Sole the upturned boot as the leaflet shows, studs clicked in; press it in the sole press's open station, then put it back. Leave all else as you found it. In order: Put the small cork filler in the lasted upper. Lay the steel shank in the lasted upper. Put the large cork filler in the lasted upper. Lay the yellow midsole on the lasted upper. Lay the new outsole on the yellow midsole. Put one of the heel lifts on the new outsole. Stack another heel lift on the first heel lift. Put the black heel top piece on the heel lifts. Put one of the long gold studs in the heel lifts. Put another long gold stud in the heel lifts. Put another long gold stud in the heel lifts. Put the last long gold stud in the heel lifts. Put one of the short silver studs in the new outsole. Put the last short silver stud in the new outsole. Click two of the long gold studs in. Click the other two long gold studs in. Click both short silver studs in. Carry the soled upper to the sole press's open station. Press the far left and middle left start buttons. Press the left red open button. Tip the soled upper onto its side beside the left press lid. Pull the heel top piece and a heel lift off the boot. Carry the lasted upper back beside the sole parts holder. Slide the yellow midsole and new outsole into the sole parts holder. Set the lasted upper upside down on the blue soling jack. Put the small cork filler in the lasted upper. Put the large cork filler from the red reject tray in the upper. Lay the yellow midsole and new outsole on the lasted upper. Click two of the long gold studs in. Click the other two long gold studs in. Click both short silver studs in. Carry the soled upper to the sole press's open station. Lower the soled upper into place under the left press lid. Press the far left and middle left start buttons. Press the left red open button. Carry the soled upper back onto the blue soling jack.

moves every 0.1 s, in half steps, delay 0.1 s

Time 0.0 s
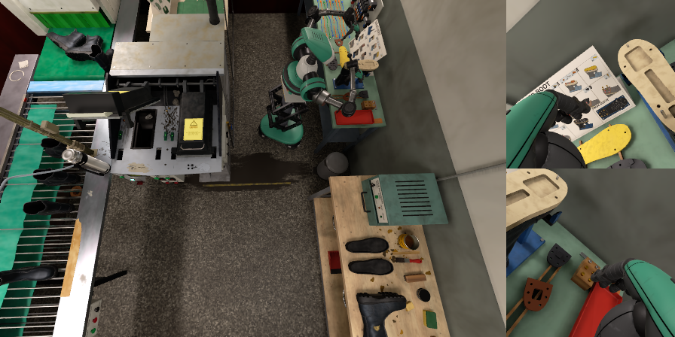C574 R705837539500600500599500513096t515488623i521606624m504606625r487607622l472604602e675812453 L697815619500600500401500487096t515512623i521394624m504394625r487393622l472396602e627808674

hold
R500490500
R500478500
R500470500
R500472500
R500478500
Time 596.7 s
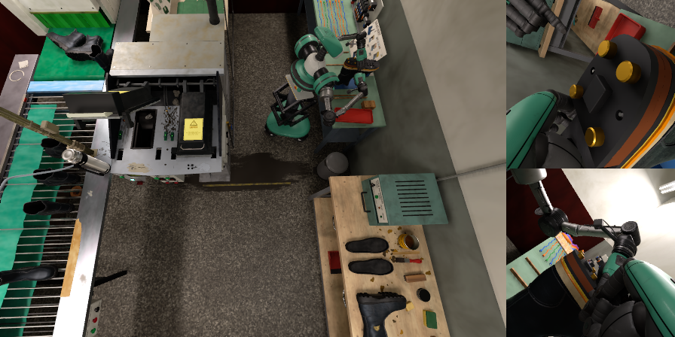C574 R715844547523578559476446581000t521544580i518547624m506544575r490540566l478539559e649838449 L732852592544590501506496600082t518499625i521402626m505402626r488401622l472404606e673858664

hold
hold
hold
L502502501
L500490500
L500480500
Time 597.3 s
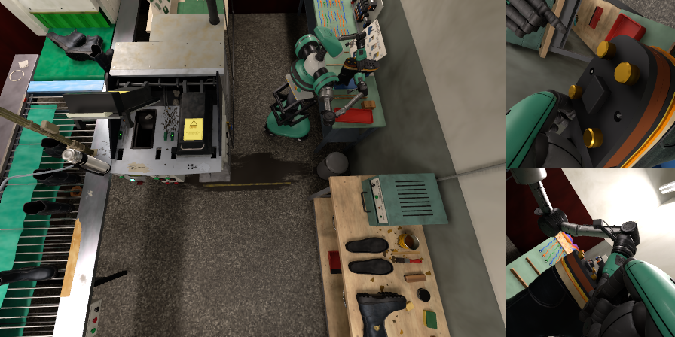C574 R715844547523578559476446581000t521544580i518547624m506544575r490540566l478539559e649839449 L732852592544590501506496600082t517499625i520402626m504402626r488400622l472404606e673858664

L500468500
L497452501
L494438500
L494428498
L494424498t497447490m499515499r500507501
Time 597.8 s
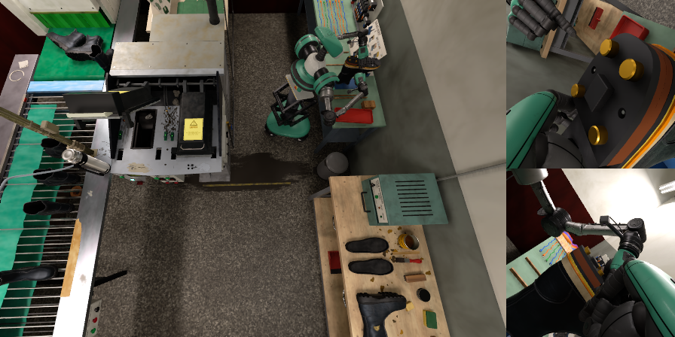C574 R715843547523578559476446581000t521544580i518547624m506544575r490540566l478539559e649839449 L733846592543590501506495600082t521499625i521402626m505402626r488401622l472404606e675854663

L496420499
L496422500e507440498
L496422500e500432506
L492424503e499438502
L486436514501494498500t496447491e496460505
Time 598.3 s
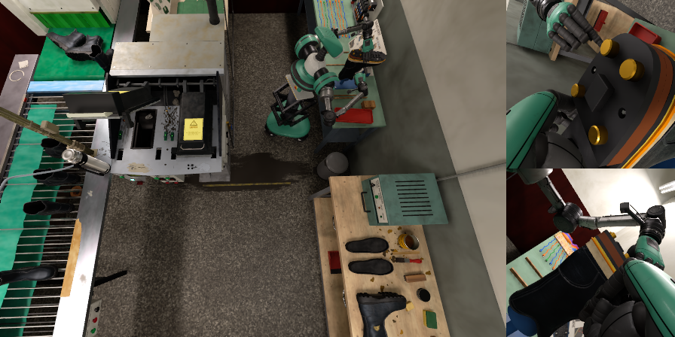C574 R715844547523578559476446581000t521544580i518547624m506544575r490540566l478539559e649839449 L733829592544590501506496600082t520499625i521402626m505402626r488401622l472404606e678840661

L480454529500486500500e489480517
L473474545500480500500e477496536
L468484554498476499500e472504545
L464492557498474499500e467510549
L464494557498472499500e466510547
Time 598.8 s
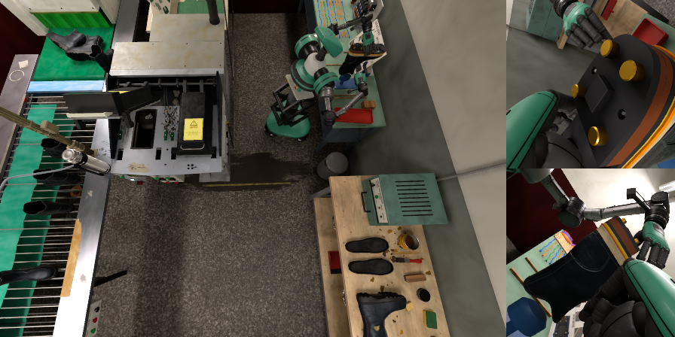C574 R715843547523578559476446581000t521544580i518547624m506544575r490540566l478539559e649838449 L728821600544590506493496600082t519499625i521402626m505402626r488401622l472404606e675835667

L467492556500474500500e465508544
L468490554500474500500t496447490e464504542
L466492553500474500500
L465492555500474500500
L464494557499474502500
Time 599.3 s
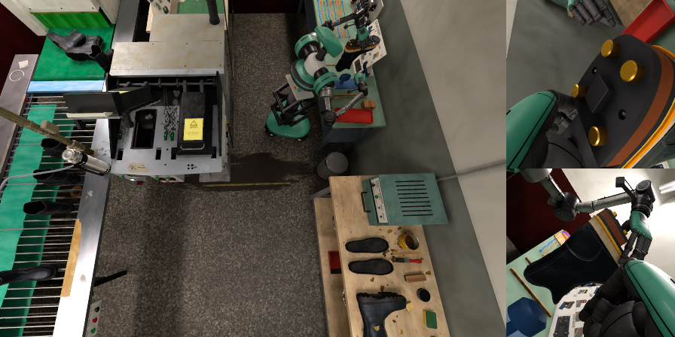C574 R715844547523578559476446581000t521544580i518547624m506544575r490540566l478539559e649838449 L721821615541590516470497595082t519499625i521402626m505402626r488401622l472404606e665838678

R499496502498498499500 L467492556499474502500
R515484517497492501500 L467492556500474500500
R531472536495486502500 L468492554500472500500
R545460554493480502500 L468494554498472499500
R550452569490478503500 L468494554498474499500
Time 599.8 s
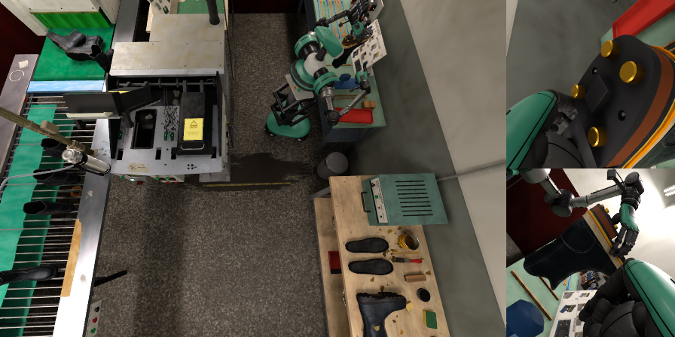C574 R718841551519579558472448580000t521544580i518547624m506544575r490540566l478539559e659837449 L712822630536590524448498586082t518499625i521402626m505402626r488401622l472404606e655839686

R548446579490478503500 L467492556500474500500
R539446586488480502500 L467492556500474500500
R527448590489482500500 L467492556500474500500t496447491r501507501e443494529
R516450595489484500500 L466492553500474500500e429484532
R505454597487484501500e593464595 L465490555500474500500e429484528
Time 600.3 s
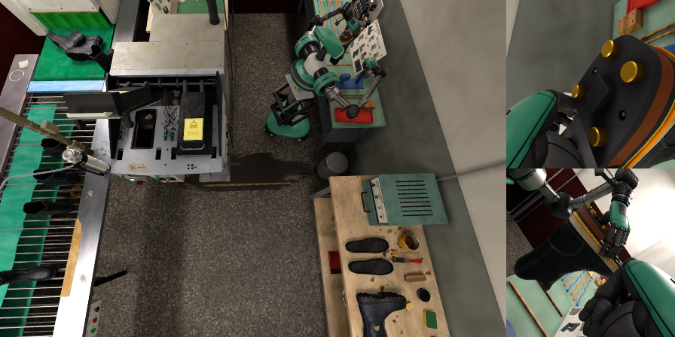C574 R729828571506585553458455579000t521544580i518547624m506544575r490540566l478539559e697834465 L705823645530590531430499571082t518499625i521402626m505402626r488400622l472404606e642840693

R495456599487486501500e577454599 L466490553498474499500t501446490r499507501
R487460598485488500500e562452600 L466492553498474499500
R480464600486490499500e550456602 L468494554500474500500
R472468598486490499500e538454604 L468492554500474500500
R465470598486492499500e526452603 L468492554500474500500
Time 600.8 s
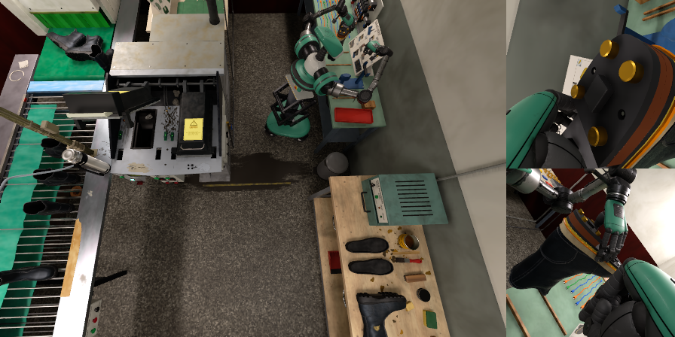C574 R727818597499591541449465578000t521544580i518547624m506544575r490540566l478539559e716823491 L697824660522591536415500553082t520499625i521402626m505402626r488401622l472404606e625838698

R458472595486492499500e514450600 L470490548500476500500
R456478588486494499500e505452597 L473492541500480500500
R462482573489494500500 L483490521500488500500t498446490r501506501
R472486554492496499500 L491490505
R485490526
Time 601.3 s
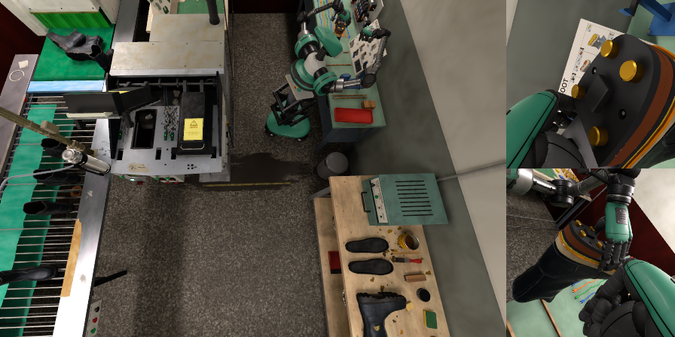C574 R717813620497596528443476579000t521544580i518547624m506544575r490540566l478539559e720812517 L690825672515591539407499536082t520499625i521402626m505402626r488401622l472404606e614837699

Lt497446490
R498498495
hold
R497498497500500500500
hold
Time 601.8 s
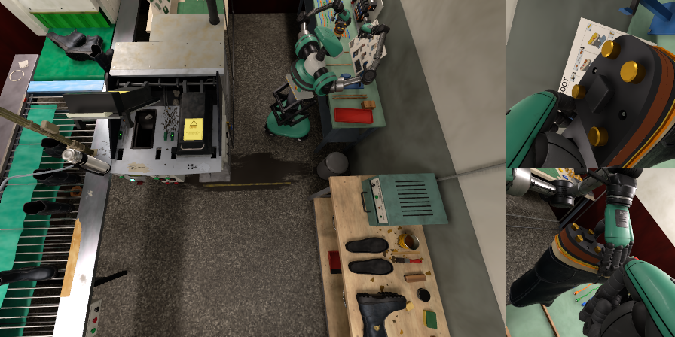C574 R716812624498596526442477579000t521544580i518547624m506544574r490540566l478539559e719810521 L690825672515591539407499536082t519499625i521402626m505402626r488400622l472404606e614837699

hold
Lt496446490
hold
R504500484502500501500
R516506459506502500500
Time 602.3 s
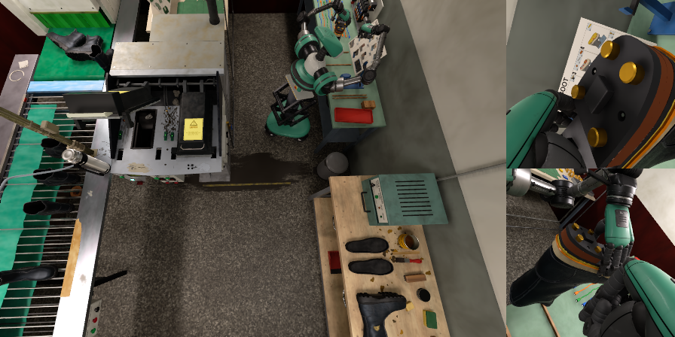C574 R716812624497597526442477579000t521544580i518547624m506544575r490540566l478539559e719810521 L690825672515591539407499536082t518499625i521402626m505402626r488400622l472404606e614837699

R528514429513506501500e503528422 L501488487501504498500
R538518405517508500500 L511488468501510498500
R538522393517508500500 L517486451501518498500
R535526389517508500500 L522486444502522501500
R528530391517510500500e464548389 L521486446502522501500
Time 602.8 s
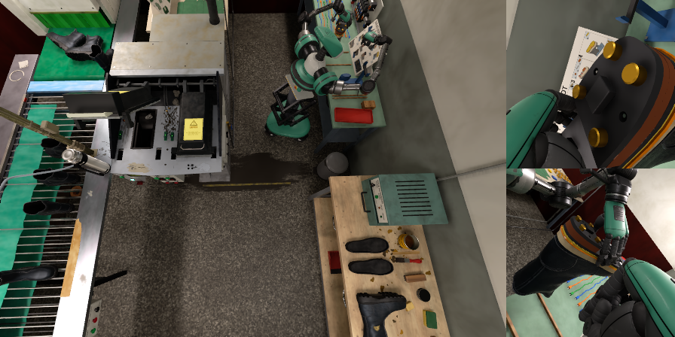C574 R723815607499593536446469578000t521544580i518547624m506544574r490540566l478539559e719819501 L693825667518591538409500543082t517499625i521402626m505402626r488400622l472404606e618838699

R519534392515512500500 L521486448500522500500
R509536390516512498500 L521484448501522498500
R499542390514514497500 L519486447501524498500
R489544392513516499500 L521486446501522498500
R479548397513516499500 L521486448501522498500
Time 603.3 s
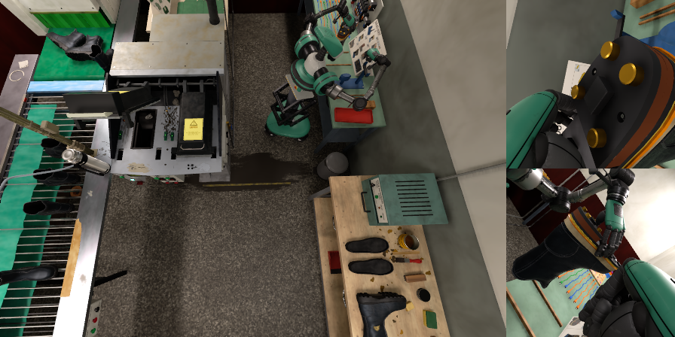C574 R729824580505587550454457578000t521544580i518547624m506544574r490540566l478539559e705832473 L700824655525590535420499560082t517499625i521402626m505402626r488400622l472404606e631838697

R466550401512518498500 L521486448500522500500
R458552406512520498500 L518486449500522500500
R455548418510522497500e352504445 L519486447503522499500
R459540434507518498500e375506468 L520486450503522499500
R469526458504512500500e412510482 L523486449501524498500
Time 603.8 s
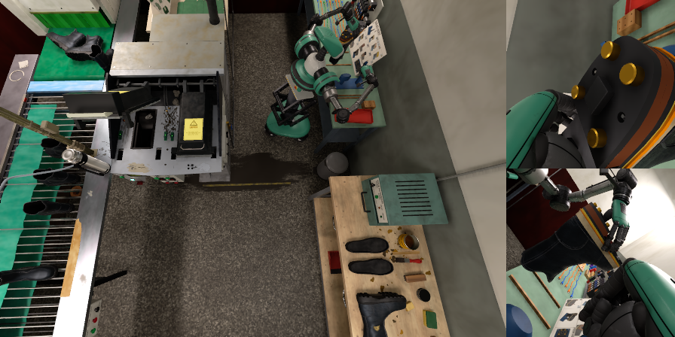C574 R722837556516580558467449580000t521544580i518547624m506544574r490540566l478539559e670835451 L706823642531590530433498574082t517499625i521402626m505402626r488400622l472404606e643838693

R485514479502506501500 L522486451501522498500
L521488448500522500500t499446490
L522486451500522500500
L523486449501522498500
L520486450501522498500
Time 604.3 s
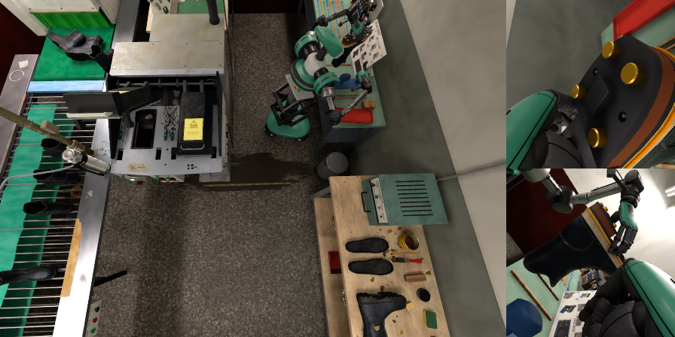C574 R719841550519579558472448580000t521544580i518547624m506544574r490540566l478539559e659836449 L713822629536590524450497586082t517499625i521402626m505402626r488400622l472404606e654837687

L518486449501522498500
L520486450501524498500
L520486450500522500500
L520486450500522500500
L520486450501522498500
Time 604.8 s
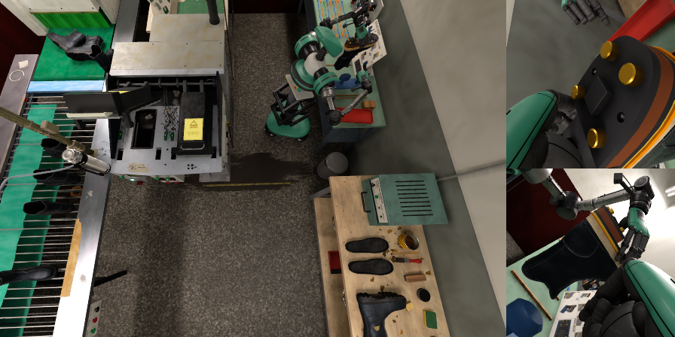C574 R719841550519579558472448580000t521544580i518547624m506544574r490540566l478539559e659836449 L720821617540590518468496595082t517499625i521402626m505402626r488400622l472404606e664835679

L520486450501522498500
L520486450501522498500
L520486450501522498500
L519486452500524500500
L519486452500524500500
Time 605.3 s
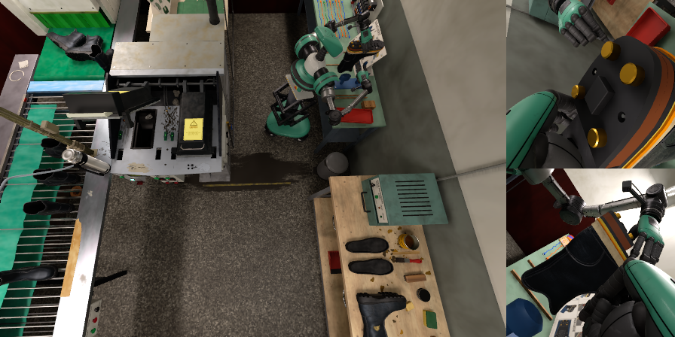C574 R719841550519579558472448580000t521544580i518547624m506544574r490540566l478539559e659836449 L727820604543590511487495599082t517499625i521402626m505402626r488400622l472404606e672833670

L519486452501522498500
L518486455501520498500
L511486466501514498500
L503488482500508500500
hold
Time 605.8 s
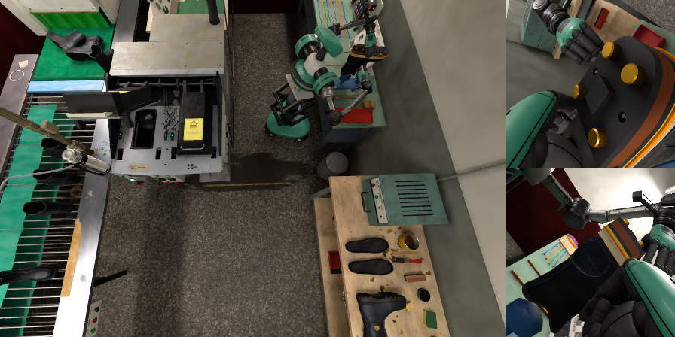C574 R719841550519579558472448580000t521544580i518547624m506544574r490540566l478539559e659836449 L733819592544590503505494600082t517499625i521402626m505402626r488400622l472404606e678831660

hold
hold
hold
R496496499
R494496500
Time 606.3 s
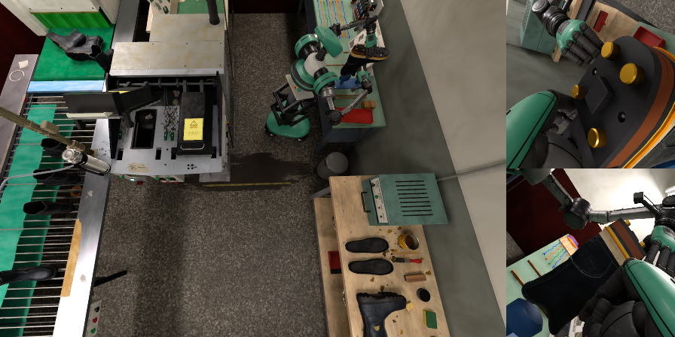C574 R719841550519579558472448580000t521544580i518547624m506544574r490540566l478539559e659836449 L733819592543590503506494600082t517499625i521402626m505402626r488400622l472404606e678831660

R494496500 Lt500446490
hold
hold
hold
L494504500499498497500
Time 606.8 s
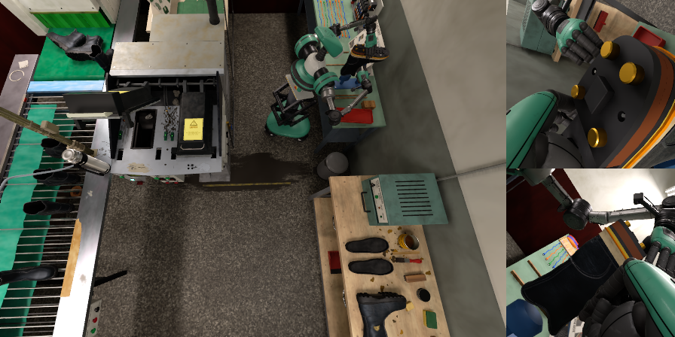C574 R719841550519579558472448580000t521544580i518547624m506544574r490540566l478539559e659836449 L733819592543590503506494600082t518499625i521402626m505402626r488400622l472404606e678831660

L493520502497496497500
L495532502
L495532502498498499500e491528518
L494538500e491528518
L494544500e489532517
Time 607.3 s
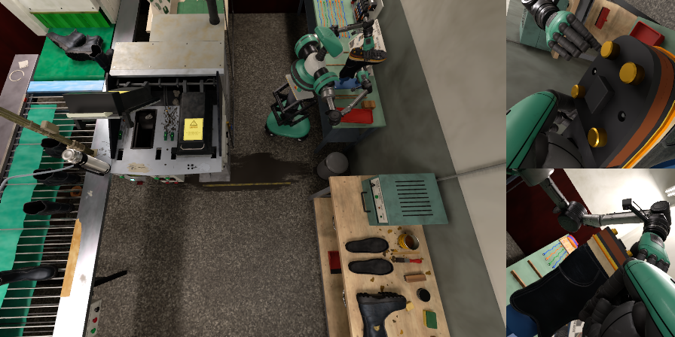C574 R719841550519579558472448580000t521544580i518547624m506544574r490540566l478539559e659836449 L733828592544590502504495600082t518499625i521402626m505402626r488400622l472404606e677837663

L496546499e490534515
L496546500e488532515
L494546498t501446490r499506501e489534513
L494544500e489532513
L494536498e489526511
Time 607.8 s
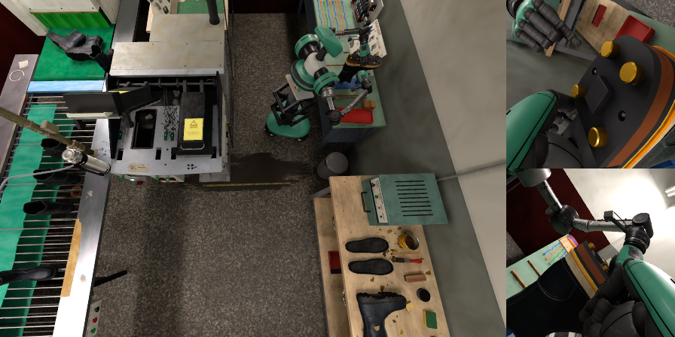C574 R719841550519579558472448580000t521544580i518547624m506544574r490540566l478539559e659836449 L733843592544590502504495600082t519499625i521402626m505402626r488400622l472404606e674846667

L496526500e490520509
L496518500e491514507
L496526499t499459496i499522502m499511500r500504500l501501501e493514506
L496514499t499486501i500507501m500504500r500501500l500500501
Lt501500500i500499500m500499500r500499500l500499500
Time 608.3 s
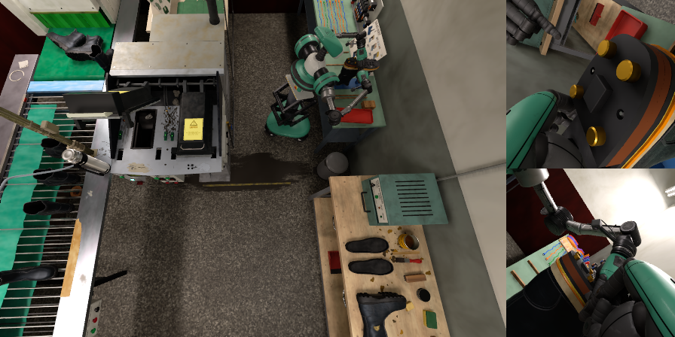C574 R718841550519579558472448580000t521544580i518547624m506544574r490540566l478539559e659836449 L733852592545589502504496600082t519499625i520402626m504402626r488401622l472404607e672852669

Lt501501500m501499500r500499500l500498499
Lt501501500i501499500m500498500r500498500
L497502501t501501500i500500501m500498500r500498500l500497498
Lt500506500i500497500m500494500r500496500l500494497
Lt498509498i500497499r500496500l500493496
Lt496509497i501499499l500492496
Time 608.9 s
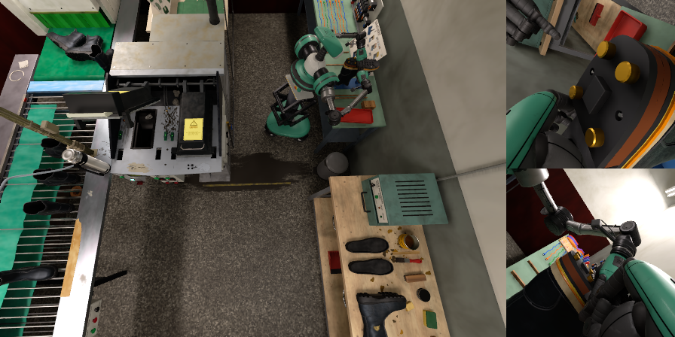C574 R718841550519579558472448580000t521544580i518547624m506544574r490540566l478539559e659837449 L732852592544590502504495600094t520505625i521395624m505398626r488397622l473403606e672852669

Lt496506498m499499500r500498500l499495497
Lt496504499
Lt498500500i501498499
Lt500498501
Ll500498499
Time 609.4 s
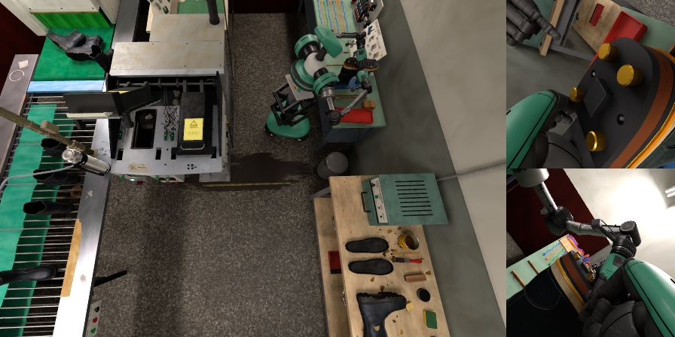C574 R718841550519579558472448580000t521544580i518547624m506544574r490540566l478539559e659837449 L732852592544590502504496600096t514515622i521395625m504394626r488393622l472397603e672852669

hold
hold
L501502503498498499500i500497499
L500502504496498500500
L502502505493498502500
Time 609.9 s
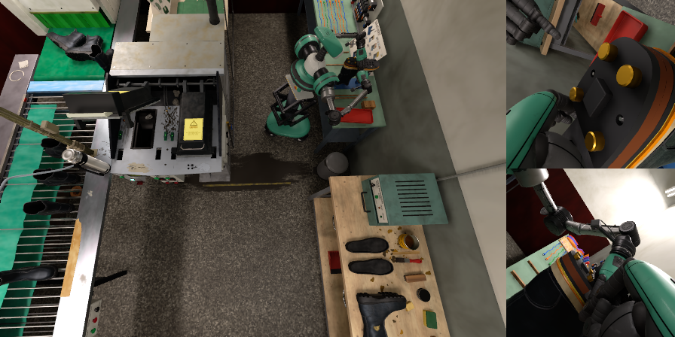C574 R718841550519579558472448580000t521544580i518547624m506544574r490540566l478539559e659837449 L732852592544590501503497600096t515512623i521394624m504394626r488393622l472396602e671852669

L500502504493498502500
L500502504495498502500
L500502504495498502500
Li500502501
L501500503498500499500
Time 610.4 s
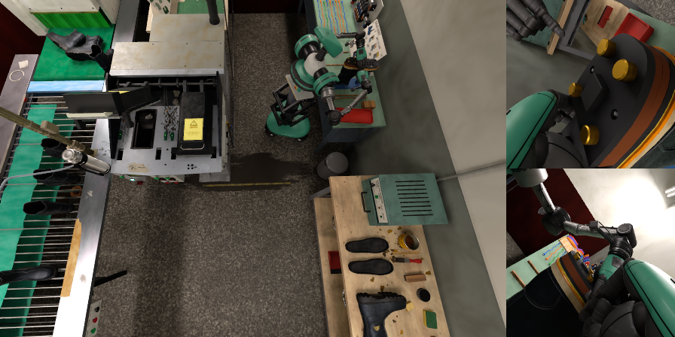C574 R718841550519579558472448580000t521544580i518547624m506544574r490540566l478539559e659837449 L733853593543590497502502600096t515512623i521391623m504394626r488393622l472396602e670854670

Li500503501
Lt500495501m500505499r500505500l500503502
Lm500505500
Lt500493501m500505500l500503502
Lt500493500m500505500r500504500l500504502
Lt500494500m500505500r500499500
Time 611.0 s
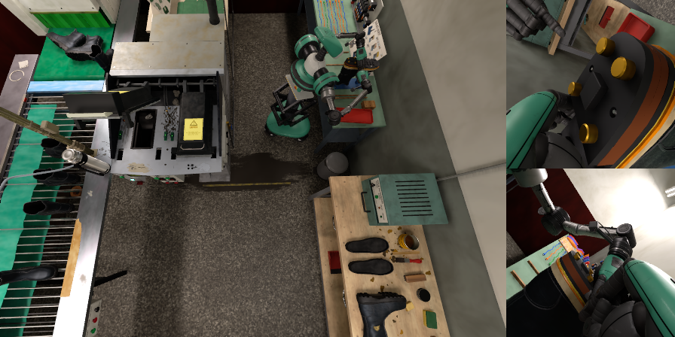C574 R718841550519579558472448580000t521544580i518547624m506544574r490540566l478539559e659837449 L733853593543590497502502600095t515506624i521393624m504399625r488398622l472399604e670855670

Lt500495500m500499500l500503501
Lt500498500i500505502m500501500r500499500l500502501
Lt500479501i499516504m500507500r500502500l500502501
Lt502458496i499528505m500515500r500505501
Lt503443488i499535504m500518500r500507501
Lt503443488r500507501
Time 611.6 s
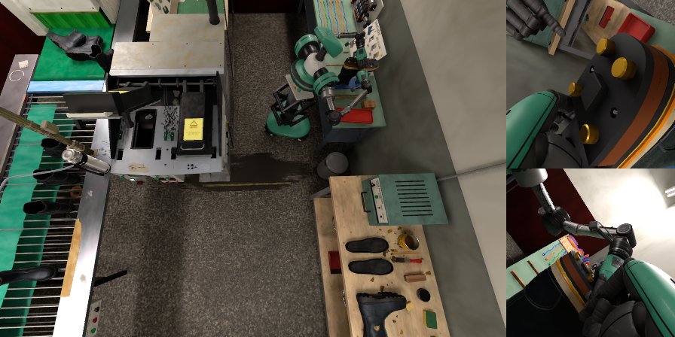C574 R718841550519579558472448580000t521544580i518547624m506544574r490540566l478539559e659837449 L733853593543590497502502600084t516499624i520398625m504401625r488399622l472404606e670855670

Lt503443486i500531501m500519499l500502501
hold
L499502502i500528501
hold
L498504499
hold
L500506500
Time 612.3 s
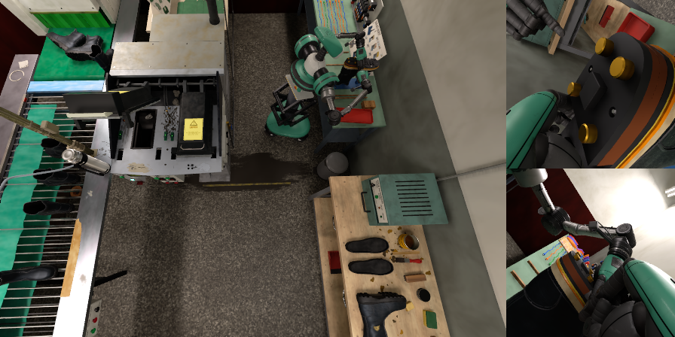C574 R718841550519579558472448580000t521544580i518547624m506544574r490540566l478539559e659837449 L733853593543590497502502600081t516498624i520402625m504402625r487400622l472406607e670855670

hold
L500506500
L500508500i501527502m500520499r501508501
hold
L500510500
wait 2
L500500500
L500492500
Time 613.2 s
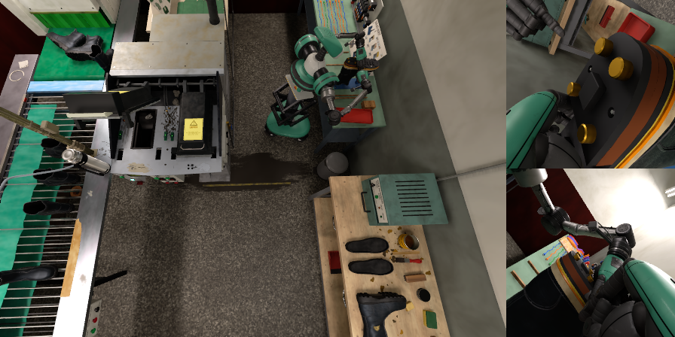C574 R718841550519579558472448580000t521544580i518547624m506544574r490540566l478539559e659837449 L732853593543590497502503600082t515498624i520402625m504401625r488399622l472406607e670855670

L500484500
L500476500
L498468499
L496462499
L494470498t499444486i499526502m500520499r499507501
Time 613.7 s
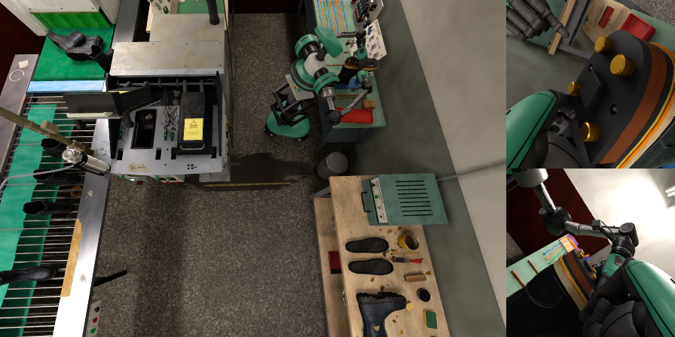C574 R719841550519579558472448580000t521544580i518547624m506544574r490540566l478539559e659837449 L733850593542591497502502600082t519498624i522402625m504401625r488400622l472406607e671854670

L494472500
hold
hold
Lt497444486i500526502r500507501
hold
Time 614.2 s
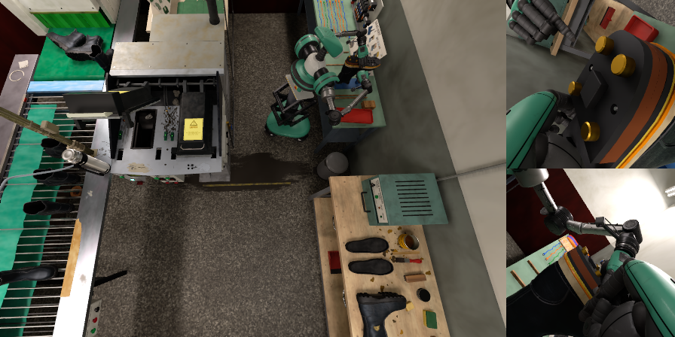C574 R719841550519579558472448580000t521544580i518547624m506544574r490540566l478539559e659837449 L733848593543590497502502600082t518498624i521402625m505401625r488400622l472406607e671852669

hold
hold
hold
L496472499501502498500
L498452495501506496500
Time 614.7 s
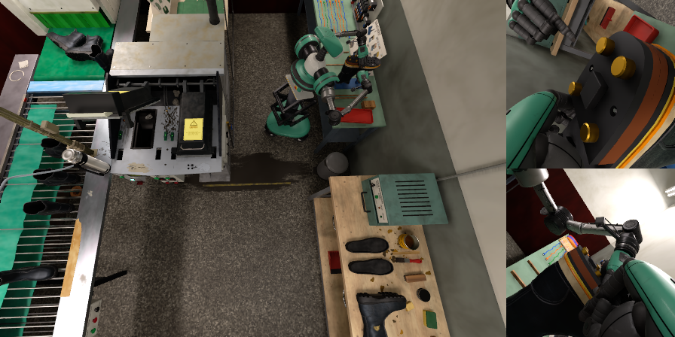C574 R719841550519579558472448580000t521544580i518547624m506544574r490540566l478539559e659837449 L733847593543590497502502600082t517498624i522402625m505401625r488399622l472406607e671852669

L498434495502506494500t503444486i499531501m499518499r500507501
L495430496
L494426500
L494424500
L496424500t499444486m500518499
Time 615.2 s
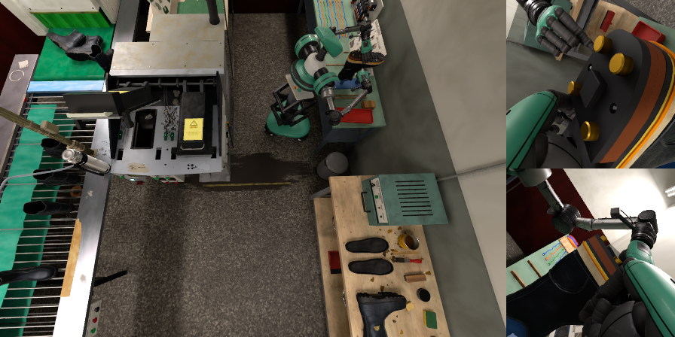C574 R719841550519579558472448580000t521544580i518547624m506544574r490540566l478539559e659837449 L733833593545589497505501600082t520498624i521402625m505401625r488400622l472406607e675844666

L493428502
L484446517500492500500
L474464537500482500500t498444486
L468480554500476500500
L464488557500474500500
